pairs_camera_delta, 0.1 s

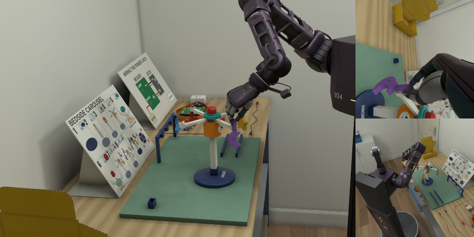R 168 1 1359, -20 74 65, -87 18 -47, 2, tips 14 29 104, 13 50 106, 5 37 57, -8 34 51, -18 34 46. Base. Camera 730, -7 -94 -34

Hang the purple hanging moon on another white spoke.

position x=+1 y=+5 z=+2 grip=-2 thumb thumb_x=+1 thumb_y=+5 thumb_z=-1 index index_x=+1 index_y=-6 index_z=-1 middle middle_x=+0 middle_y=+0 middle_z=+0 ring ring_x=+0 ring_y=+0 ring_z=+0 little little_x=+0 little_y=+0 little_z=+0 | base forward=+0 left=+0 turn_left=+0.0
